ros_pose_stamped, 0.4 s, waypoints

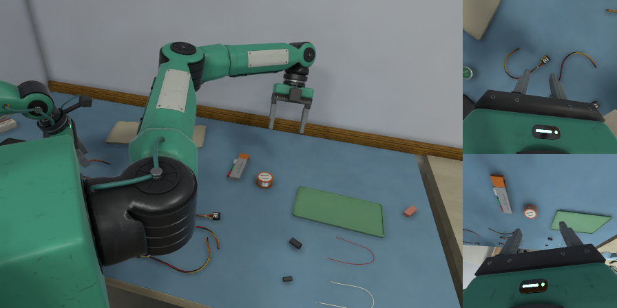R 427 -716 160, -32 27 -91, -44 -89 -11, 81. L 568 -156 105, 12 -34 -93, -99 1 -13, 42. Camera -286 -185 657, 74 -37 -57, -42 -91 4
right_pose: {position: {x: 0.4270, y: -0.7159, z: 0.1599}, orientation: {x: -0.954, y: 0.211, z: 0.188, w: 0.099}}
right_gripper: {position: 0.0810}
left_pose: {position: {x: 0.5678, y: -0.1562, z: 0.1049}, orientation: {x: 0.684, y: -0.705, z: 0.168, w: 0.076}}
left_gripper: {position: 0.0418}

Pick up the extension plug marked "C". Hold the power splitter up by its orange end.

right_pose: {position: {x: 0.4943, y: -0.6877, z: 0.1240}, orientation: {x: -0.920, y: 0.276, z: 0.253, w: 0.112}}
right_gripper: {position: 0.0720}
left_pose: {position: {x: 0.5481, y: -0.1623, z: 0.0962}, orientation: {x: 0.807, y: -0.529, z: 0.249, w: 0.083}}
left_gripper: {position: 0.0508}
